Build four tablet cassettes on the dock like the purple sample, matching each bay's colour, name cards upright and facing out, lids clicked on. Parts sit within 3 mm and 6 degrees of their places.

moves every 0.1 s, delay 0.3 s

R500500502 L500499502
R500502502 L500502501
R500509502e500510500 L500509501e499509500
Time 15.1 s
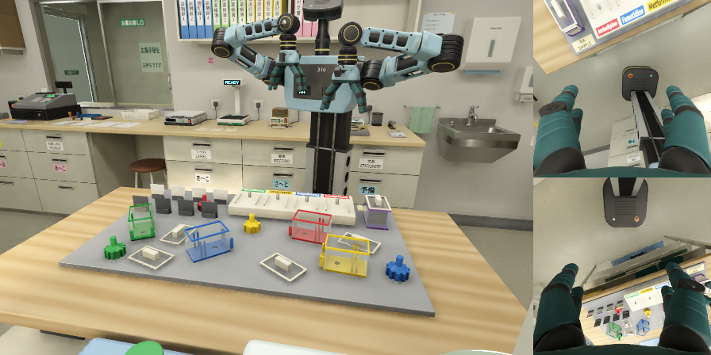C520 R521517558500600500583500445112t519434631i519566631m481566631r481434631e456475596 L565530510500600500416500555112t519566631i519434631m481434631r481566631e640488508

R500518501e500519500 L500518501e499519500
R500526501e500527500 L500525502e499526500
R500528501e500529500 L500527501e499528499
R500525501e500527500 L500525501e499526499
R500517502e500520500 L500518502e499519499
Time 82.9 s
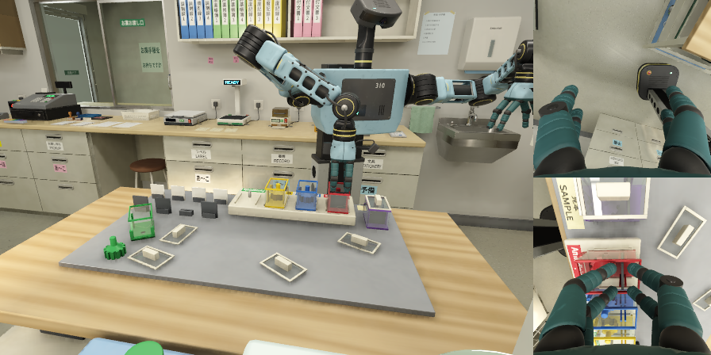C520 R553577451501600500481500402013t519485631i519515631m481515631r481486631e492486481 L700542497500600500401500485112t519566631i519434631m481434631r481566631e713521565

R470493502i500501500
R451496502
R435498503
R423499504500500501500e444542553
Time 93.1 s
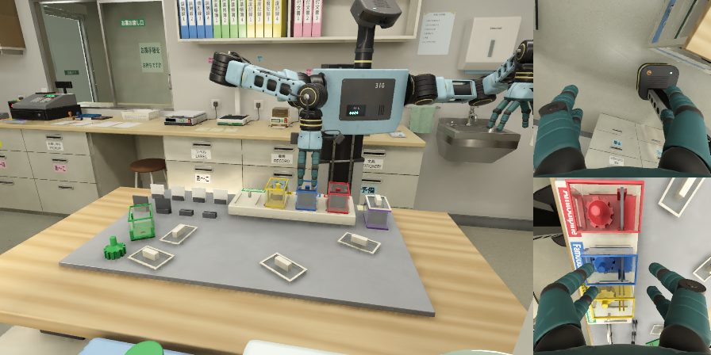C520 R531572455499600497482497402071t519456632i519543631m481544631r481457631e470501500 L700542497500600500401500485112t519566631i519434631m481434631r481566631e713521565

B487474501
B482464501
B478456501
B474450502
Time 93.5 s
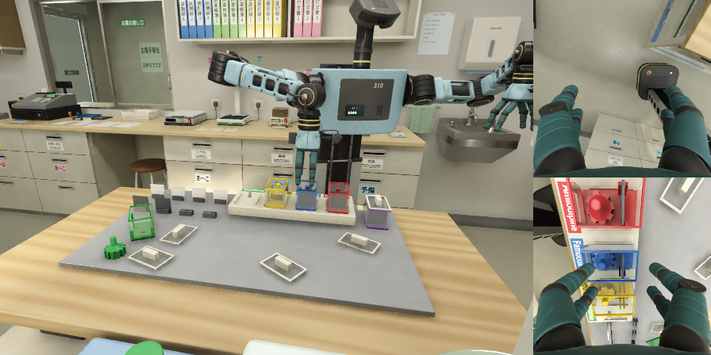C520 R528572456498600497483497402071t519456632i519544631m481544631r481457631e467501501 L698543499499600500401499484112t519566631i519434631m481434631r481566631e710521566

B472445502
B470442502
B470442502
B471443502
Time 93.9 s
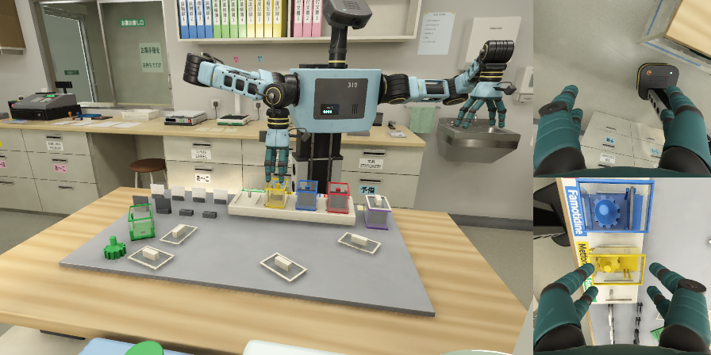C520 R506572463499600497483497402071t519456632i519544631m481544631r481457631e448501507 L675542506500600500401500484112t519566631i519434631m481434631r481566631e691521572

B473446502
B475451502
B478458502
B483467501
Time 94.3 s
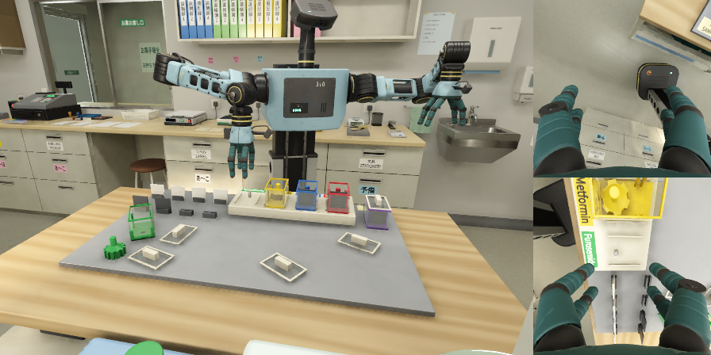C520 R480572472499600497483497401071t519456632i519544631m481544631r481457631e422501515 L649542516500600500401500484112t519566631i519434631m481434631r481566631e664521582

B488477501
B493487501
hold
hold
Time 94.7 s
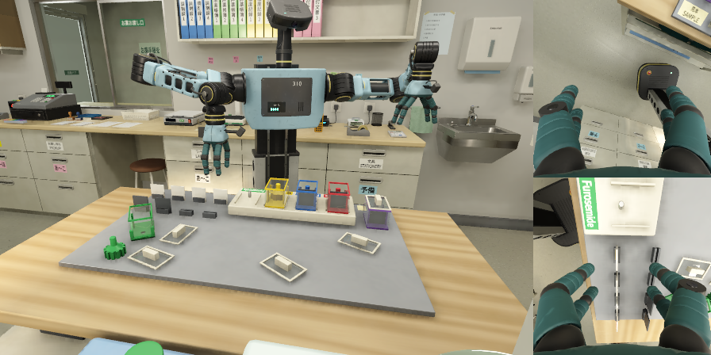C520 R461572478500600497484497401071t519456632i519544631m481544631r481457631e402501520 L630542522500600500401500483112t519566631i519434631m481434631r481566631e644521589

hold
hold
hold
hold
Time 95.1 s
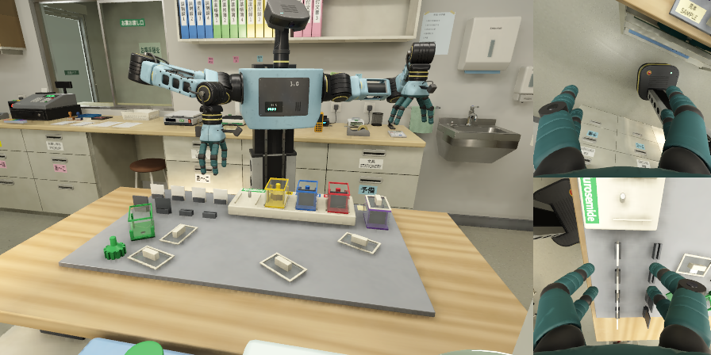C520 R461572478499600497484497401071t519456632i519544631m481544631r481457631e399501521 L629542523500600500401500483112t519566631i519434631m481434631r481566631e640521590

hold
hold
R495500495500504500500
R488500489500508500500
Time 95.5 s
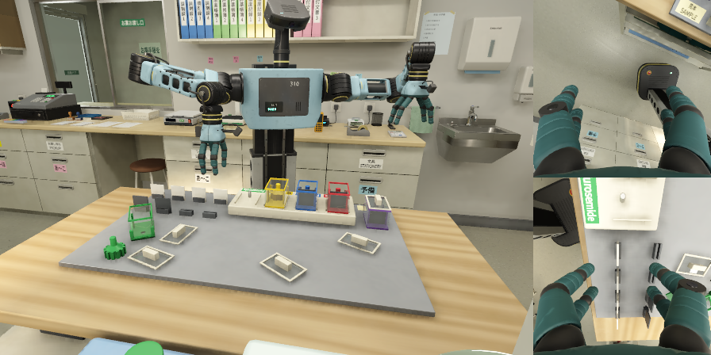C520 R460572478499600497484497401071t519456632i519544631m481544631r481457631e399501521 L629542523500600500401500483112t519566631i519434631m481434631r481566631e640521590

R475500476500517500500
R463500463501525499500
R452502450501534499500
R444505442501539499500
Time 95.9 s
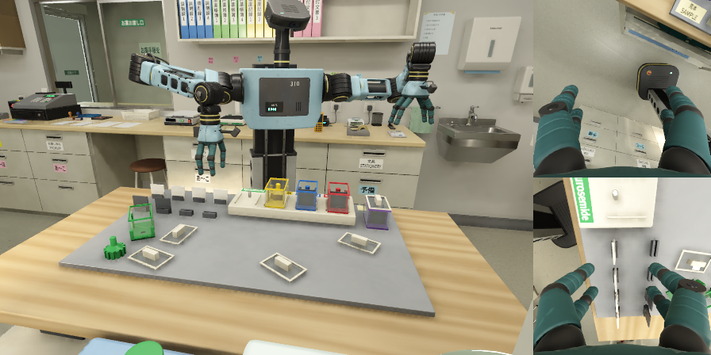C520 R457572474499600497475497403071t519456632i519544631m481544631r481457631e398501522 L629542523500600500401500483112t519566631i519434631m481434631r481566631e640521590

R440512437501543500500
R438517437500543500500
R443521441500540500500
R450522448499535500500
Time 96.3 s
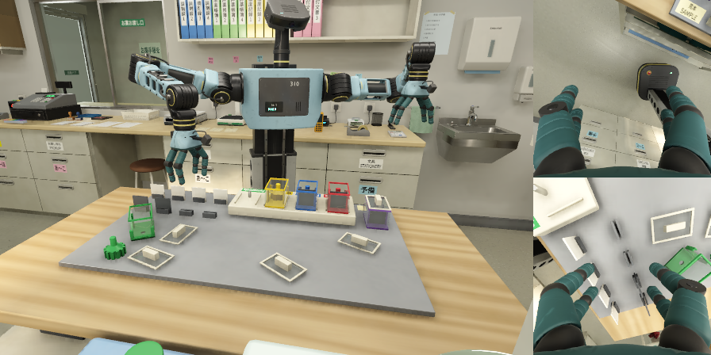C520 R442573458500600500442500419071t519456632i519544631m481544631r481456631e399501521 L629542523500600500401500483112t519566631i519434631m481434631r481566631e640521590

R463518461498527500500
R475512474498518501500e517504480
R486506487498510501500
hold
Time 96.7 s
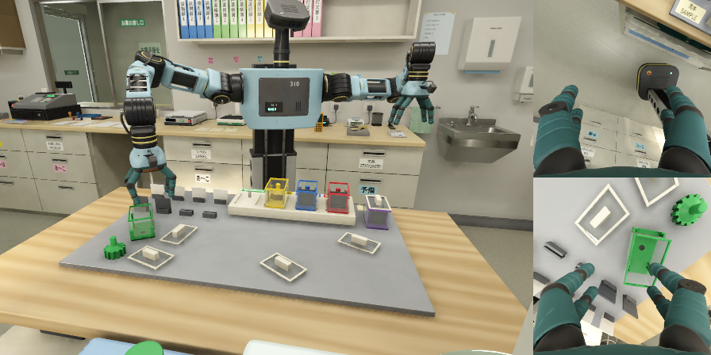C520 R421581437501600502410502456071t519456632i519544631m481544631r481456631e408501508 L629542523500600500401500483112t519566631i519434631m481434631r481566631e640521591

R499500499
hold
hold
R500504501
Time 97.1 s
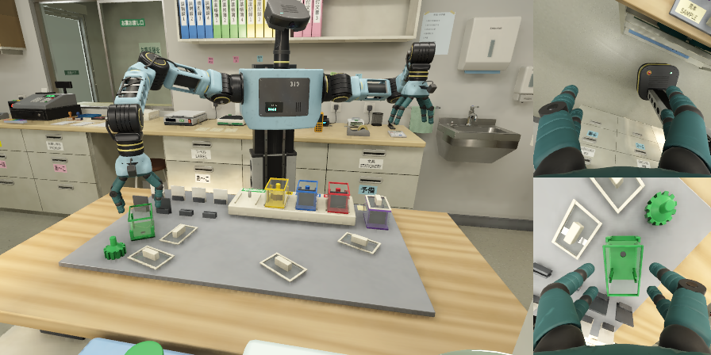C520 R418583433501600500407501465071t519456632i519544631m481544631r481456631e410502505 L629542523500600500401500483112t519566631i519434631m481434631r481566631e640521591

R499509501e504500496
R499514501e506500494
R499516501t500504500i500496500m500495500r500505500
R499515501
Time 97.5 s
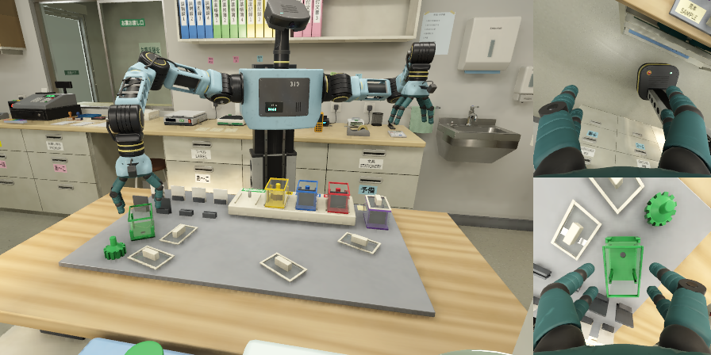C520 R418584433500600500407500464071t519456632i519544631m481544631r481456631e410502505 L629542523500600500401500483112t519566631i519434631m481434631r481566631e640521590

R500511501i500496500
R500507501t500504500i500496500m500495500r500505500
Rt500504500i500495500m500495500r500505500
Rt500504500m500495500r500505500
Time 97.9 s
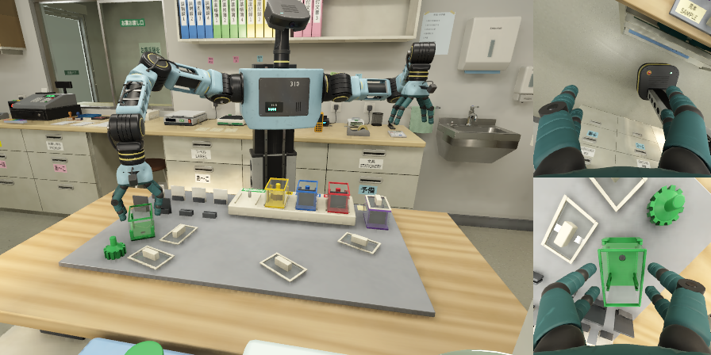C520 R418589433500600500407500464066t519459632i519541631m481541631r481460631e412502503 L629542523500600500401500483112t519566631i519434631m481434631r481566631e640521591

Rt500504500i500495500m500495500r500505500
Rt500505500i500495500m500495500r500501500
Ri500500499m500500499
Rt500503499i500495499m500495499r500506499
R500498501t500509498i500485497m500485497r500516497
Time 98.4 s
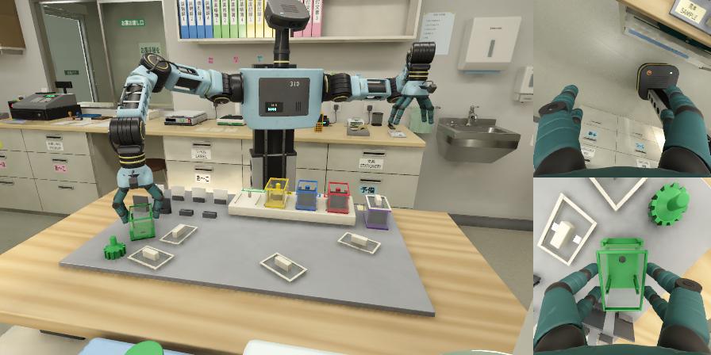C520 R418590433500600500407500464057t519464632i519537631m481536631r481464631e412503503 L629542523500600500401500483112t519566631i519434631m481434631r481566631e640521591

R501492502500498500500t500514497i500475495m500475495r500524495
R504482503500495500500t500515497i500475495m500474495r500525495
R513468508500486500500r500524494
R523458514500475500500m500476495
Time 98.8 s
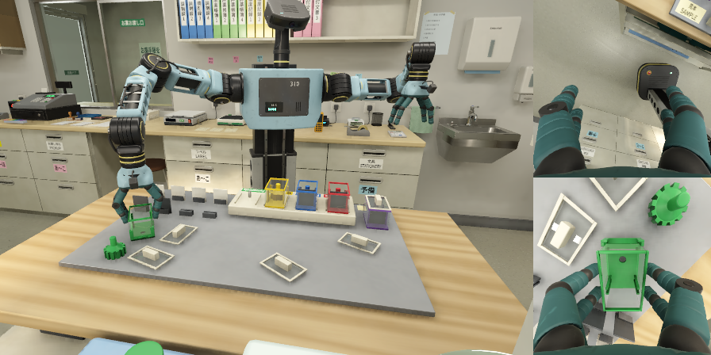C520 R418591433500600500407500464054t519466631i519536631m481536631r481466631e412503503 L629542523500600500401500483112t519566631i519434631m481434631r481566631e640521591

R537460521500460500500
R548469527500448500500
R557482530500440500500
R560492531500436500500
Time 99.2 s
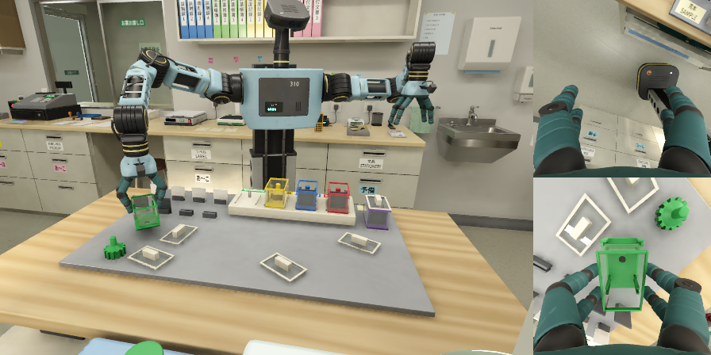C520 R421582435500600500413500451052t519466631i519535631m481534631r481466631e410499506 L629542523500600500401500483112t519566631i519434631m481434631r481566631e640521591

R561497532501434500500
R561499533501434500500
R561499533501434500500
R562500533501434499500
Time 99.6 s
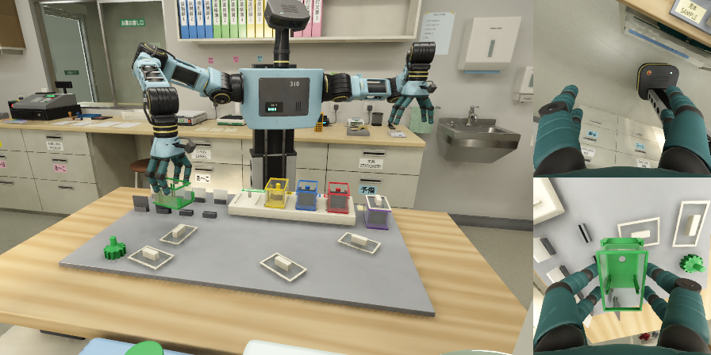C520 R442574446500600499470499405052t519466631i519535631m481534631r481466631e409494510 L629542523500600500401500483112t519566631i519434631m481434631r481566631e640521590

R562500533501434499500
R561500533501435499500
R556500531501439499500
R550500528501445499500
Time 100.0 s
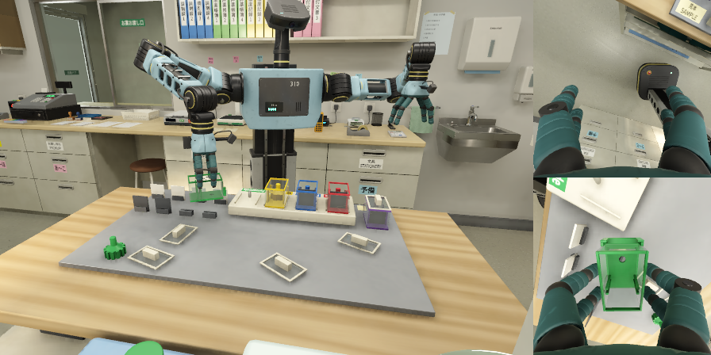C520 R461574455499600500538500407052t519466631i519535631m481534631r481466631e412492508 L629542523500600500401500483112t519566631i519434631m481434631r481566631e640521590

R538500521501458499500
R526500515501471499500
R514500508501485499500
R505500504500493499500
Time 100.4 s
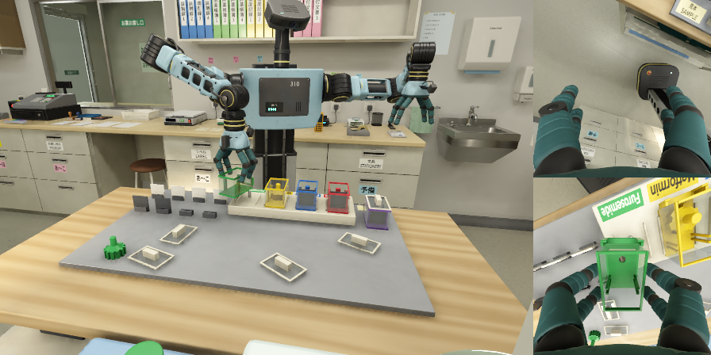C520 R480574465499600500590500456052t519466631i519535631m481534631r481466631e420489502 L629542523500600500401500483112t519566631i519434631m481434631r481566631e640521590

hold
hold
hold
R499503501
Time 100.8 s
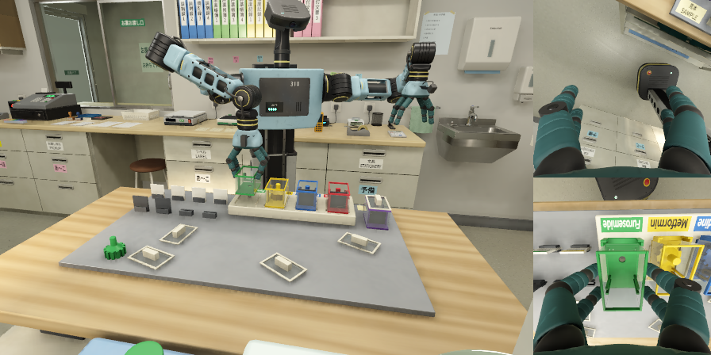C520 R487574469500600501598500481052t519466631i519535631m481534631r481466631e424489500 L629542523500600500401500483112t519566631i519434631m481434631r481566631e640521591

R499507501499500500500
R498512501
R498515501
R498515501
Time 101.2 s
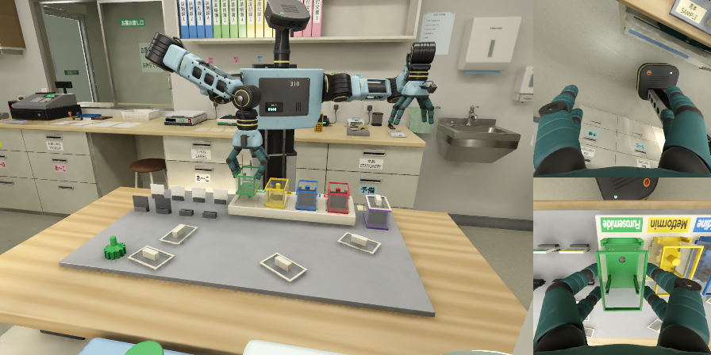C520 R487574469500600500598500482052t519466631i519535631m481534631r481466631e424489500 L629542523500600500401500483112t519566631i519434631m481434631r481566631e640521591

R499514501
R499510501
R500507501t500511498i500482496m500481496r500518496
R499504501t500504499i500494499m500494499r500506499
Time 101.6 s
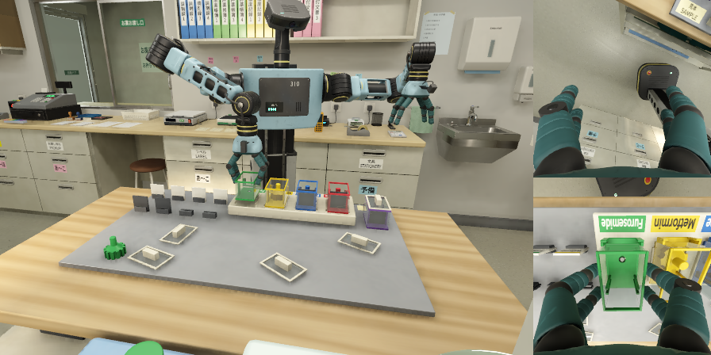C520 R487579469500600500598500482052t519466631i519535631m481534631r481466631e425490498 L629542523500600500401500483112t519566631i519434631m481434631r481566631e640521591

Rt500499500i500501500m500501500r500499500
Rt500497500i500503500m500503500r500497500
Rt500495500i500505500m500505500r500495500
Rt500494500i500506500m500506500r500494500
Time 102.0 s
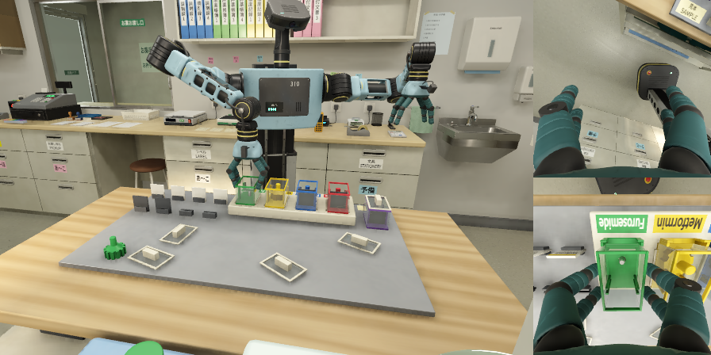C520 R487582469500600500598500482053t519466631i519535631m481535631r481466631e426491497 L629542523500600500401500483112t519566631i519434631m481434631r481566631e640521591

Ri500504500m500504500
Rr500497500
Rr500499500
hold
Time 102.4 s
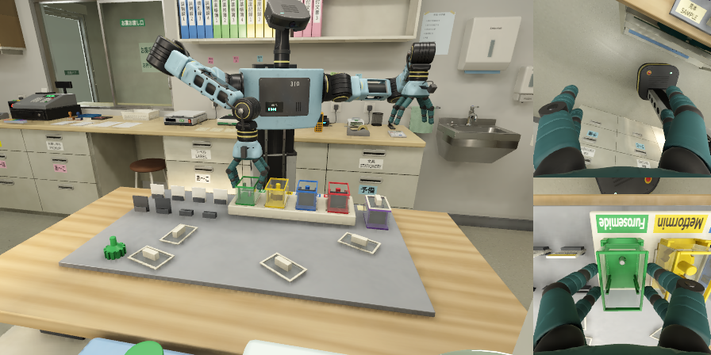C520 R487582469500600500598500482064t519460631i519540631m481540631r481461631e425491498 L629542523500600500401500483112t519566631i519434631m481434631r481566631e640521591

hold
R499493500
R499485500
R499470501499500500500
R499457501e491489512
R499448502
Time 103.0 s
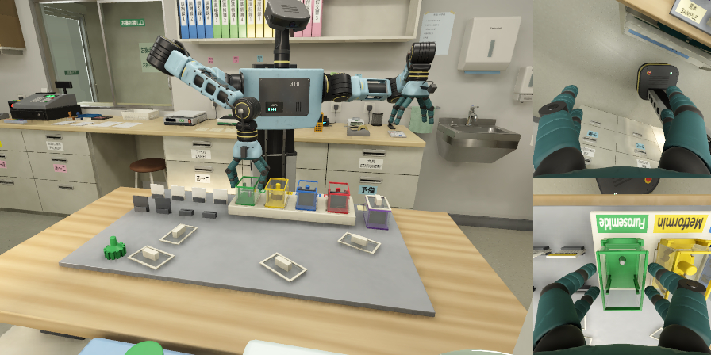C520 R487582469500600500598500482066t519459631i519541631m481541631r481459631e425491498 L629542523500600500401500483112t519566631i519434631m481434631r481566631e640521591

R499448501
R499457501
R500470501
R500483501
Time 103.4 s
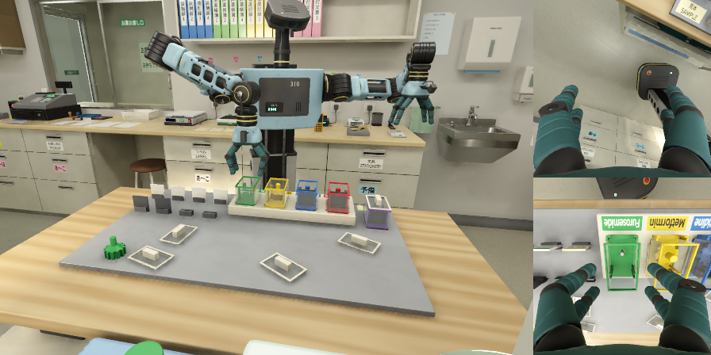C520 R487569469500600498598500482066t519459631i519541631m481541631r481459631e422487502 L629542523500600500401500483112t519566631i519434631m481434631r481566631e640521591

hold
hold
hold
hold
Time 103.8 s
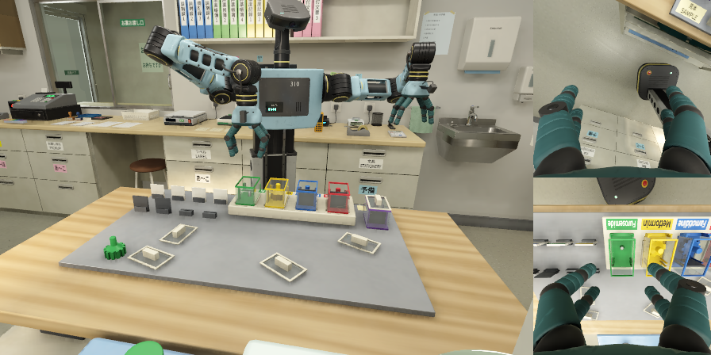C520 R487557469500600499598500482066t519459631i519541631m481541631r481459631e421484505 L629542523500600500401500483112t519566631i519434631m481434631r481566631e640521590

R496499499
R485494492498502501500
R464485480494504502500
R437474469491507504500
R409465464489509506500
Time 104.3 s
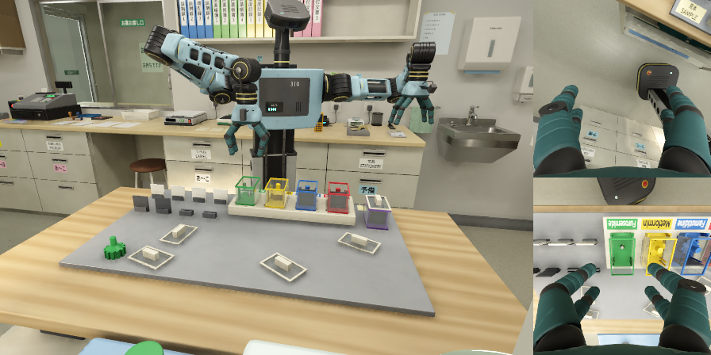C520 R487556468500600499598500482066t519459631i519541631m481541631r481459631e421484505 L629542523500600500401500483112t519566631i519434631m481434631r481566631e640521590

R386462468489512507500
R372468481492513506500e451532550
R371481497496513504500e455545549
R382500511501510502500e463557542
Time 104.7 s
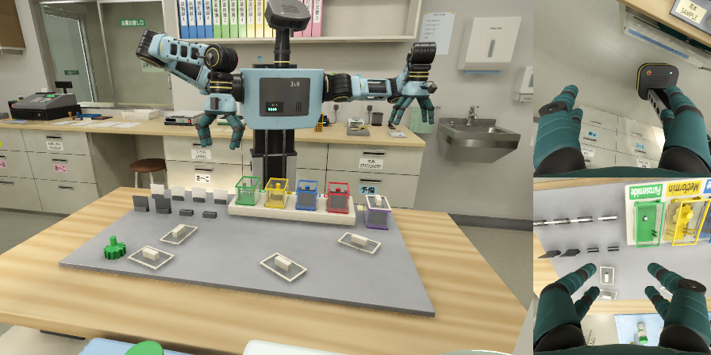C520 R464547457495599489596502474066t519459631i519541631m481541631r481459631e412486512 L629542523500600500401500483112t519566631i519434631m481434631r481566631e640521591

R404518519506506499500e474565530
R431531522509502497500e485567518
R456537519511498495500e495560507
R476535515510496495500e501551501
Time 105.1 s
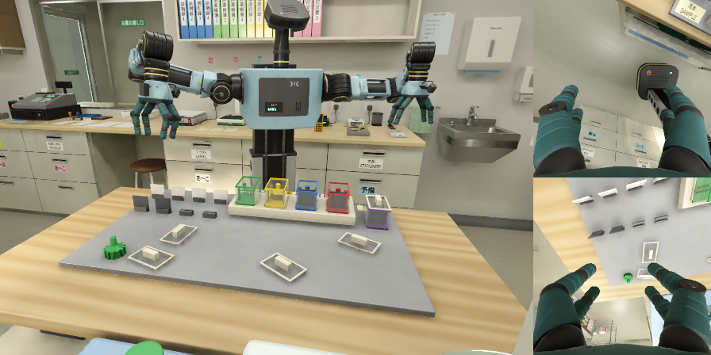C520 R421541456492599486592502461066t519458631i519541631m481541631r481459631e395501530 L629542523500600500401500483112t519566631i519434631m481434631r481566631e640521590

R491527510508495496500e504536496 Le500501500
R498516506e504521495
R500507503
hold
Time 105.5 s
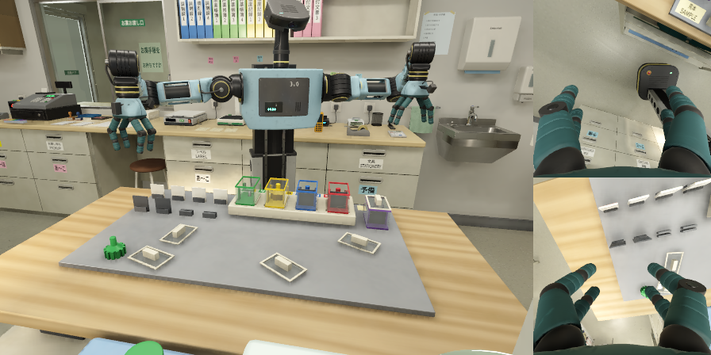C520 R406553462499600497593500463066t519458631i519541631m481541631r481459631e392523534 L629542523500600500401500483112t519566631i519434631m481434631r481566631e640520591

hold
R500500502500500500500
hold
R500501499t500510500i500490500m500490500r500510500
R501504492498500501500t500512500i500487500m500488500r500512500e497480501
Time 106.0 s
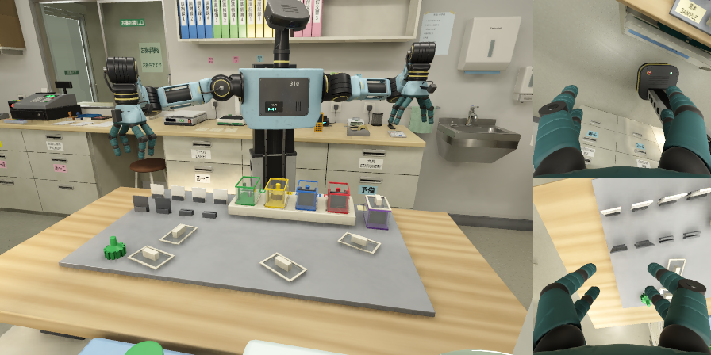C520 R406556463500600500594500465066t519458631i519541631m481541631r481459631e393529533 L629542523500600500401500483112t519566631i519434631m481434631r481566631e640521591

R502509483496500501500t500512500m500488500r500512500
R502514473494501502500t500512500i500488500m500488500r500512500
R502517464492501502500t500512500i500488500m500488500r500512500
R504522452490502504500t500501500i500498500m500498500r500502500
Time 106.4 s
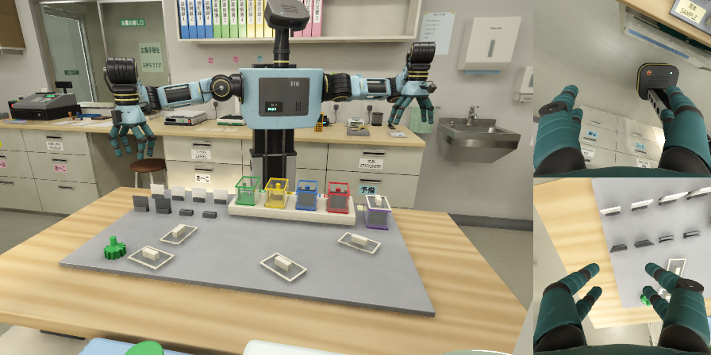C520 R406557462500600499594500465054t519465631i519535631m481535631r481465631e392527533 L629542523500600500401500483112t519566631i519434631m481434631r481566631e640521590

R507529435486502505500t500506499i500490498m500490498r500510498
R508535421483502506500t500501500i500499500m500498500r500502500
R509539414481501506500t500508498i500489497m500489497r500511497
R509539416481501506500t500502501i500499501m500498501r500502501e546506438
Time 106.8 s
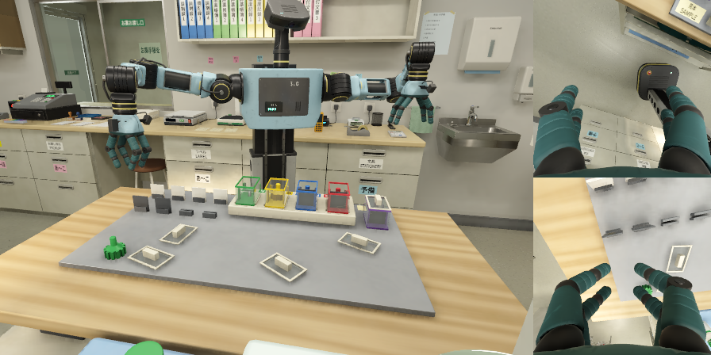C520 R406563451496600492593501463029t519478631i519523631m481523631r481477631e394502530 L629542523500600500401500483112t519566631i519434631m481434631r481566631e640521590

R509537425482501506500t500503499i500495499m500495499r500505499
R508531439485501505500t500499501i500502501m500502501r500498501
R506524457489500503500i500501501r500498501e536517468
R503514473492500502500t500499501m500502501e532507475
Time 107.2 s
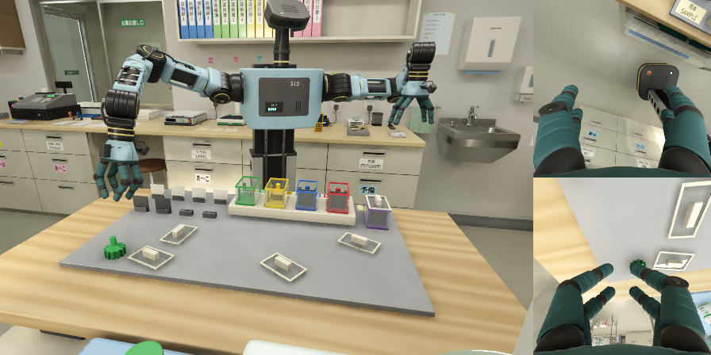C520 R408575422488596475592501461019t519482630i519517630m481517630r481483630e409497509 L629542523500600500401500483112t519566631i519434631m481434631r481566631e640521590

R501506486
hold
hold
R500499501
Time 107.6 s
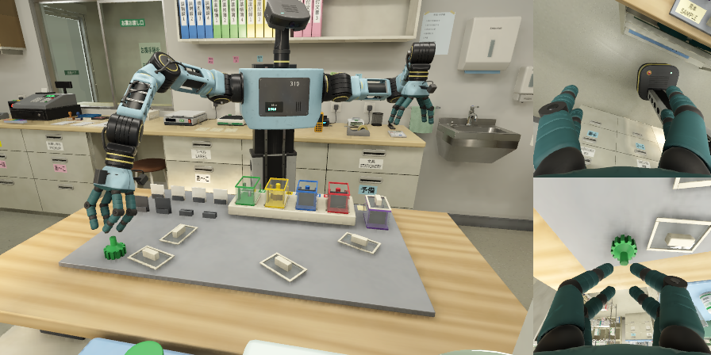C520 R410585405483591463592500460021t519481631i519518631m481518631r481482631e422503495 L629542523500600500401500483112t519566631i519434631m481434631r481566631e640521591

hold
R500501501500502500500
R499505502500506500500e515498492
R498507502499509500500e521496490
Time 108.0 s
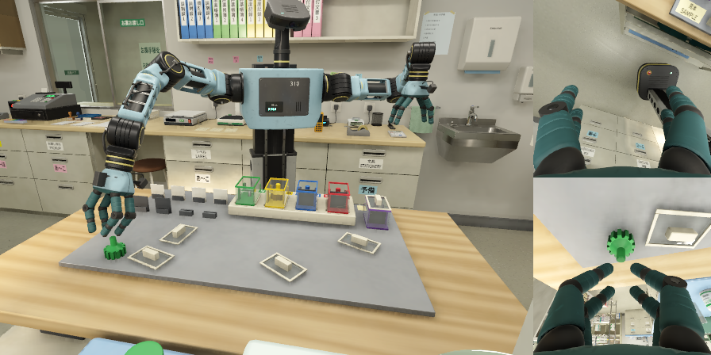C520 R411585403483590460592500460021t519481631i519519631m481519631r481481631e424502494 L629542523500600500401500483112t519566631i519434631m481434631r481566631e640521591

R497505501e520496491
R498502501499504501500
hold
hold
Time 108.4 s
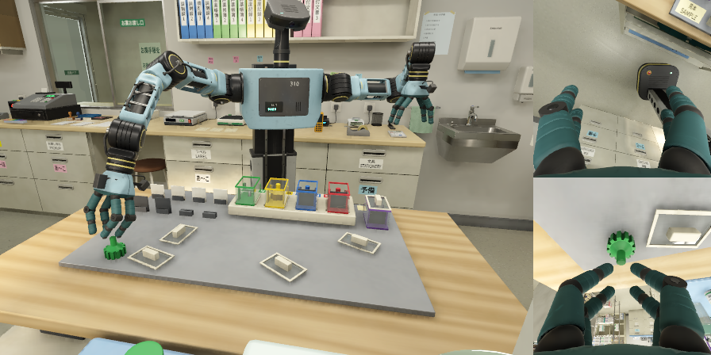C520 R410586403481590461589500455021t519481631i519519631m481519631r481481631e428501493 L629542523500600500401500483112t519566631i519434631m481434631r481566631e640521591

hold
hold
Rt500505500i500495500m500495500r500505500
hold
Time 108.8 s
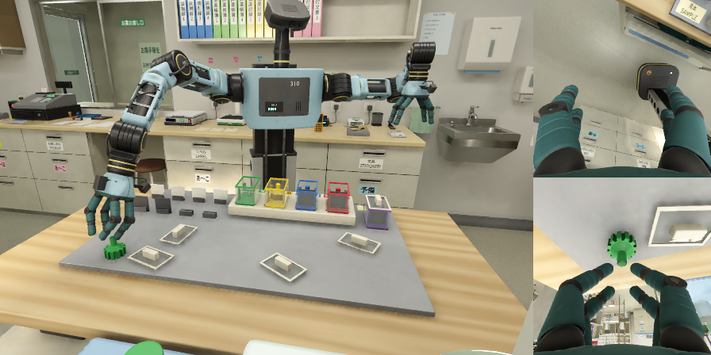C520 R410587403479590461588500452021t519481631i519519631m481519631r481481631e431501491 L629542523500600500401500483112t519566631i519434631m481434631r481566631e640521591

Rt500505500i500495500m500495500r500505500
Rt500505500i500495500m500495500r500505500
Rt500505500i500495500m500495500r500505500
Rt500505500i500495500m500495500r500505500
Rt500505500i500495500m500495500r500505500
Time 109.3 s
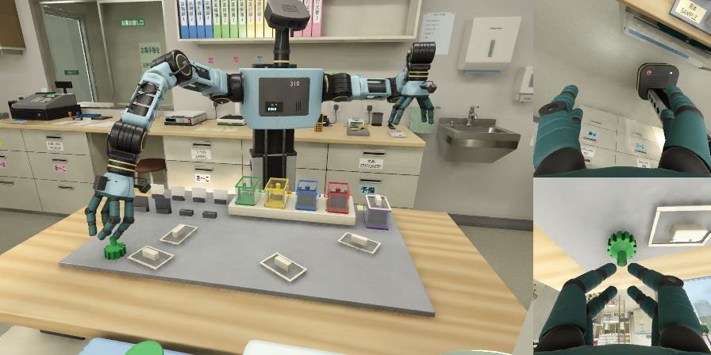C520 R410587403479590461588500452012t519486631i519514631m481514631r481486631e431501491 L629542523500600500401500483112t519566631i519434631m481434631r481566631e640521591

Rt500505500i500495500m500495500r500505500
Rt500505500i500495500m500495500r500505500
Rt500503498i500495498m500495498r500505498
Rt500507496i500489495m500489495r500511495
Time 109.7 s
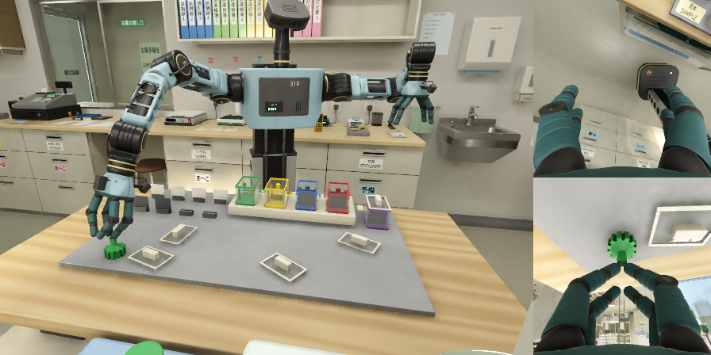C520 R410587403479590461588500452002t519491631i519509631m481509631r481491631e431501491 L629542523500600500401500483112t519566631i519434631m481434631r481566631e640521591

Rt500506497i500490496m500491496r500509496
Rt500510496i500485493m500486493r500514493
Rt500512494i500482491m500483491r500517491
Rt500512495i500483491m500484492
Rt500507496i500488493m500490494r500511494
Rt500496499i500501498m500502499r500498499
Rt500488500i500510499m500512500r500489500
Rt500487500i500512500m500512500r500487500
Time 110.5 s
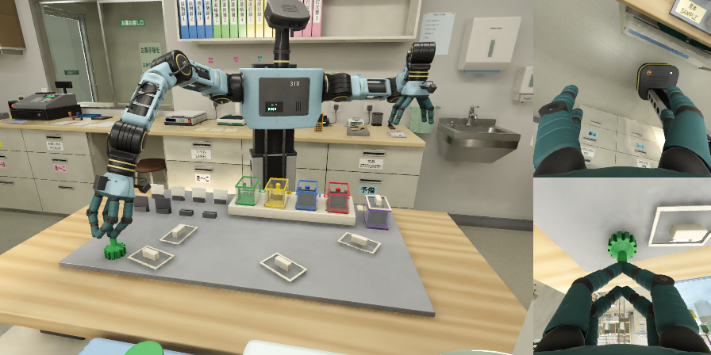C520 R410587403479590461588500452000t519494631i519507631m481505631r481495631e431501491 L629542523500600500401500483112t519566631i519434631m481434631r481566631e640521591

Rt500491501m500510501r500489501
hold
hold
Rr500499500
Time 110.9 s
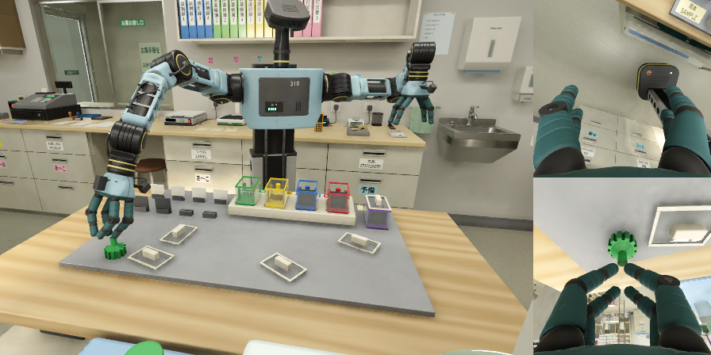C520 R410587403479590461588500452011t519485631i519513630m481513631r481487631e431501491 L629542523500600500401500483112t519566631i519434631m481434631r481566631e640521591

Rm500501500
R499500502500501500500
hold
R500500502
R500500502
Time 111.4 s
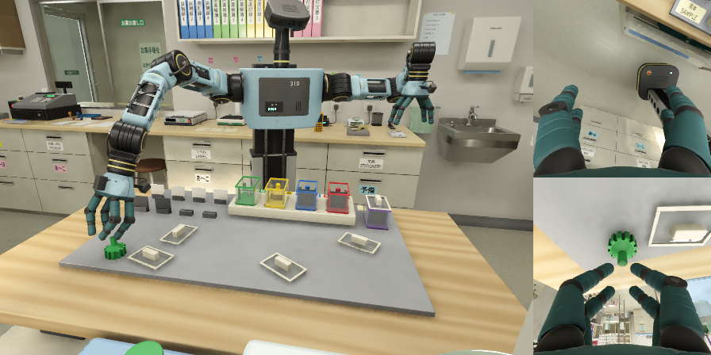C520 R410587403479590461588500452021t519482631i519519631m481518631r481482631e431501491 L629542523500600500401500483112t519566631i519434631m481434631r481566631e640521591

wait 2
R500494501
R500487501
R500475501e491491507
R500463502e486487511
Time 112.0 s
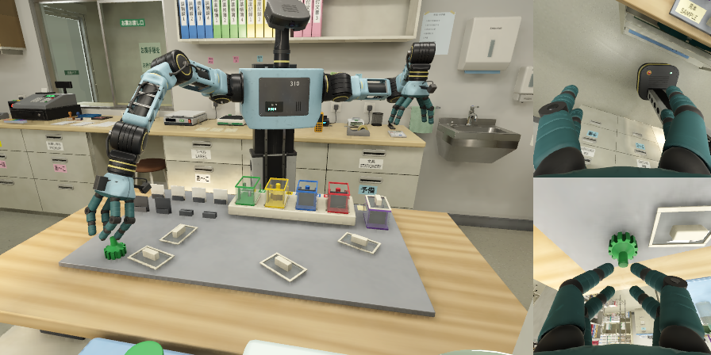C520 R410587403478590461587500451021t519482631i519519631m481518631r481481631e431500491 L629542523500600500401500483112t519566631i519434631m481434631r481566631e640521591

R499453501e482486515
R499448501e483486515
R499448501
R499452501
